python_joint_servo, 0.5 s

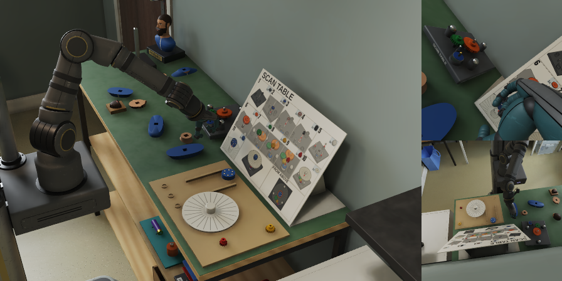R joints -37 24 -56 113 69 33 -73, 522 -45 79, 0 0 -100, 99 15 0, 21, tips 14 15 90, 14 62 91, 5 37 62. Torso joints 516. Base. Camera -102 -1350 1037, 36 75 -56, 90 -44 0
arm.servo_j([-0.653, 0.425, -0.981, 1.973, 1.211, 0.583, -1.273])
arm.gripper.move(0.021)
arm.move_thumb(0.014, 0.015, 0.090)
arm.move_index(0.014, 0.062, 0.091)
arm.move_middle(0.005, 0.037, 0.062)
torso.move(0.516)
base.move(0.000, 0.000, 0.000)

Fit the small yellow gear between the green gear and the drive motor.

arm.servo_j([-0.456, 0.494, -1.088, 1.993, 1.267, 0.543, -1.176])
arm.gripper.move(0.019)
arm.move_thumb(0.013, 0.018, 0.090)
